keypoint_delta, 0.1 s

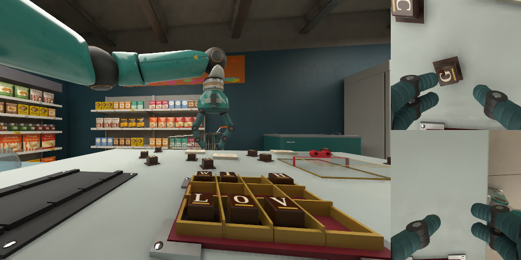R 340 -25 88, 0 100 1, -10 1 -99, 32, tips 0 -25 145, 12 24 146, -12 24 146. L 49 37 380, -2 100 1, 99 2 -10, 36, tips 0 27 145, 12 -26 147, -12 -26 147. Base. Head 20 0. Camera 109, 0 0 100, 100 0 0

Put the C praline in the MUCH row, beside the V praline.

R500500500500500505500500496t500500500i500499500m500499500 L472500542506500499498500501t500499500i500500500m500500500 B500500500
